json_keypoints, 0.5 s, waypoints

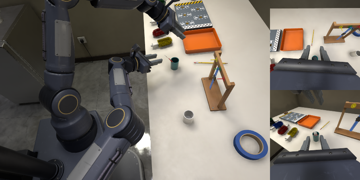R 446 439 143, 84 39 -38, 43 -90 3, 34. L 573 484 228, 66 -15 -73, -24 -97 -2, 34. Camera 360 -133 747, -6 56 -82, 98 -11 -15
{"right": {"points": [344.9, 392.9, 188.8, 434.1, 463.8, 142.4, 457.3, 414.6, 143.8]}, "left": {"points": [493.6, 501.9, 316.1, 566.8, 457.5, 227.7, 579.9, 510.3, 228.9]}}

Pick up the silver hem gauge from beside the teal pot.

{"right": {"points": [349.8, 394.6, 186.4, 439.2, 465.7, 140.5, 462.5, 416.6, 142.1]}, "left": {"points": [493.8, 501.9, 316.1, 566.9, 457.4, 227.7, 580.1, 510.3, 228.8]}}
